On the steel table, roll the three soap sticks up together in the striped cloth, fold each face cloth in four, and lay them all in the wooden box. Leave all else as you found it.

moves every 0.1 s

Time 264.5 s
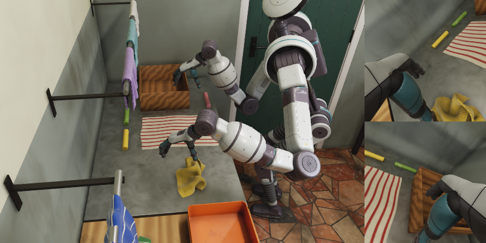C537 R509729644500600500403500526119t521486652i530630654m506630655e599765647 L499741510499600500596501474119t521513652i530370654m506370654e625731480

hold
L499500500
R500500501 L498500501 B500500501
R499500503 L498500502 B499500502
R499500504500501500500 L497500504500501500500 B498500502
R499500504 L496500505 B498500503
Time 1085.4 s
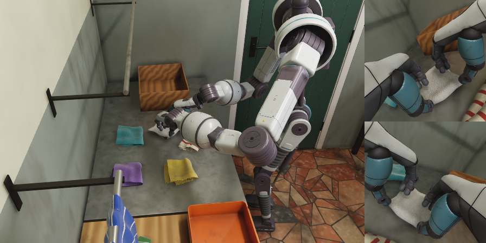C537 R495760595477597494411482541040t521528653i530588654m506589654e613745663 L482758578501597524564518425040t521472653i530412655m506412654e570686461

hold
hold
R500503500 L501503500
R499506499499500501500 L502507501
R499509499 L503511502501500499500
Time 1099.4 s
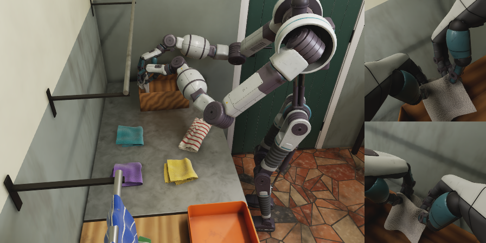C537 R445734686480593470407472475004t526548652i530573655m505572654e589715716 L448733667450585515586551498006t519443651i530419655m506413654e546718553

hold
hold
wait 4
R503497500501500499500 L503497500500500499500
R506494501501500498500 L506494500500500498500
R509490502501499497500 L508491501500500497500
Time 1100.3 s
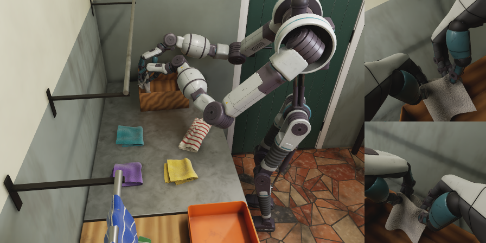C537 R447733686482594471407474475004t526548652i530573655m505572654e590714717 L449731667452586515587549497006t519443651i530419655m506413654e546718553

R511489501501499496500 L510490501500500496500
R512487501502499496500 L512487501500500495500
R512487501502499495500 L513486501499500495500e496496501
R513486502502498494500 L514485502499501494500e495495502
R514486502502498494500 L514485502499501494500e495495503
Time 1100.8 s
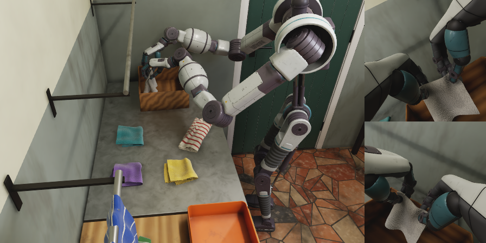C537 R454726687490596474406483472004t526548652i530573655m505571654e590711721 L456724668460590515591541496007t519443651i530419655m506413654e544717553

R516485501502498493500 L515484502500501493500
R518483502502498492500 L516483502499501492500
R516482502502498493500 L516483502499501492500
R513487501502498494500 L513487502499500493500
R507495501501499496500 L507495501
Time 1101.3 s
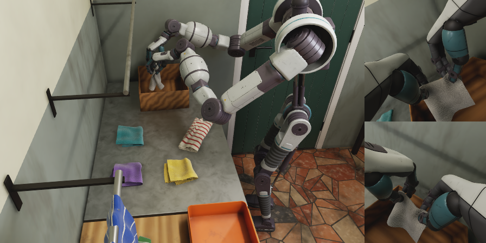C537 R462719688501597477405494469004t526547652i530572654m505571653e590706726 L464717669472595514595529495007t519443651i530419655m506413654e543715556

R502501501 L501501500
R498511500t498520492 L497511499500500500500
R496518499499500501500 L495517499500500501500
R494520499 L494521499500500502500e504504494
R493519500499500502500 L494520499500499503500
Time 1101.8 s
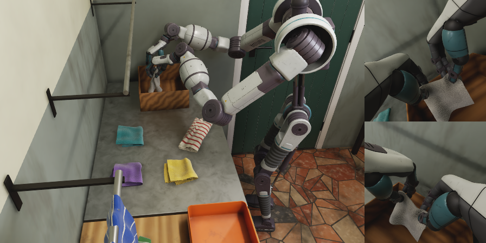C537 R460726688501597476405493469004t526547652i530572654m505571653e590708725 L462724669470594514595531495007t519443651i530419655m506413654e544716555

R492516500500501503500 L493516498501499503500
R493515499500501503500 L493515498501500503500
R492512499499501504500 L491512498500500504500
R490510499498501504500 L489511498500499504500
R489510500499501504500 L489511499501499505500
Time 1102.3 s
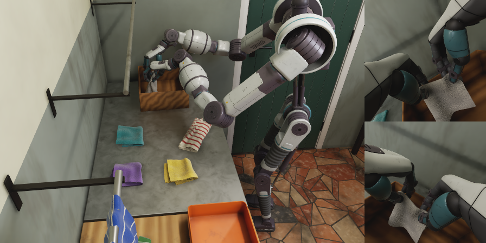C537 R455732687494596474405487471004t526547652i530573655m505571653e591711721 L457731668464592514593537496006t519443651i530419655m506413654e546718554

R489510500499501505500 L489510499501499505500
R490508499499501505500 L490509498500500505500
R491507499499501504500 L491507498500500505500
R492504500499501504500 L492506498501499504500
R495504500 L494505499501499503500
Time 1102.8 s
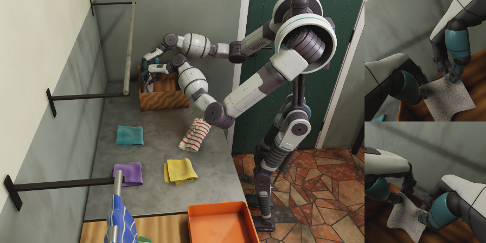C537 R450736687487595473406479473004t526548652i530573655m505571654e590713718 L452735667457589515590544497006t519443651i530419655m506413654e547719553

R497502500499500502500
hold
hold
hold
hold
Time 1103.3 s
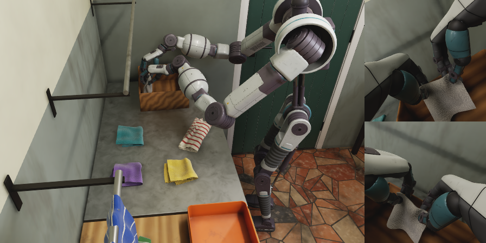C537 R449736686486595472406478473004t526548652i530573655m505571654e590714718 L452735667456589515589545497006t519443651i530419655m506413654e547719553

hold
hold
hold
hold
hold
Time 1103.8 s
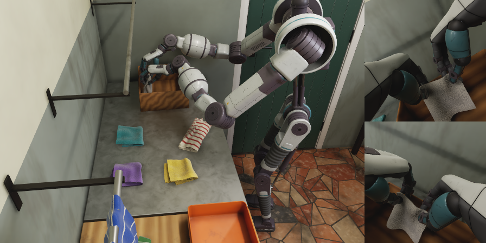C537 R449736686486595472406478473004t526548652i530573655m505571654e590714718 L452735667456589515589545497006t519443651i530419655m506413654e547719553

L499500499
R498503500500500501500 L497503499500500501500e498498497
R496506500500501502500 L495506499500500503500
R495509500499501503500 L494509499500500504500
R495510500499501503500 L496511498500499503500
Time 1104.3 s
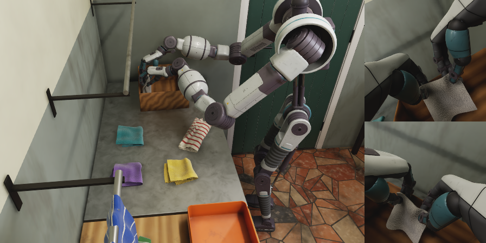C537 R448739686483594471407475474004t526548652i530573655m505571654e591715716 L450738667453587515588548497006t519443651i530419655m506413654e547719553

R498509500 L498509499
R503507501 L502508500
R509506502500499499500 L508506501500500499500
R514506502501499497500 L514506501500501497500
R515505502501499497500 L516505501500501496500
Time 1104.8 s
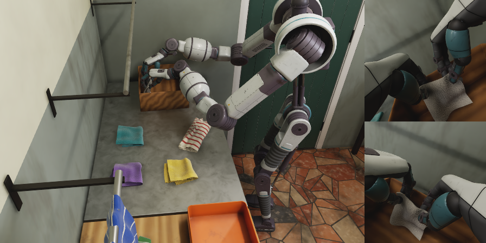C537 R451743687485595472406477474004t526548652i530573655m505571654e593717717 L453742668455588515589546497006t519443651i530419655m506413654e549721553

R515506502501499497500 L515505501500500496500
R515508502501499496500 L514507501500500496500e503503499
R514507502502499496500 L513507501499500496500e502502499
R513507502502499496500 L513507501499500496500e503502499
R513507502501499496500 L513507501500500496500
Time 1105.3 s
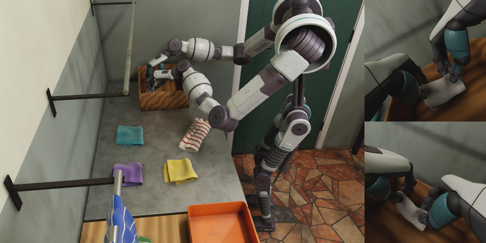C537 R459747687491596474405484472004t526547652i530573655m505571654e598717719 L461745668461591515592540496006t519443651i530419655m506413654e551723552

R512508501501499495500 L513508501500501495500
R512509502501499495500 L512509501499501495500
R512509502502498495500 L511510501499500495500
R512510502502498495500 L511510501499500495500
R511511502502499495500 L512510501500501494500
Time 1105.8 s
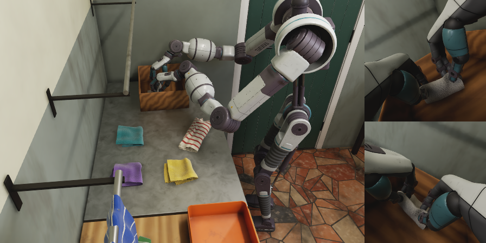C537 R465752688500597476405492469004t526547652i530573655m505571653e600717721 L468750669469594514595532495007t520443651i530419655m506413654e554725553

R511511502502499494500 L511509501500501494500
R510510501501499495500 L510510501500500495500
R509509501501499495500 L509509501499500495500
R510511501501499495500 L510511500499500495500
R510510502502498496500 L510510500500500496500e501501499
